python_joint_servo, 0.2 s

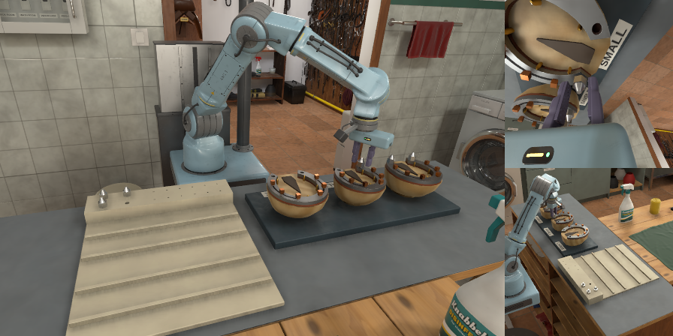R joints -15 36 40 92 -45 73 -81, 463 350 122, -1 0 -100, -84 -54 1, 28. Torso joints 438. Base. Camera 1159 -196 486, -85 30 -44, 31 95 3
arm.servo_j([-0.264, 0.635, 0.693, 1.597, -0.785, 1.272, -1.420])
arm.gripper.move(0.028)
torso.move(0.438)
base.move(0.000, 0.000, 0.000)

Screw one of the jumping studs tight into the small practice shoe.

arm.servo_j([-0.204, 0.663, 0.779, 1.594, -0.852, 1.299, -1.846])
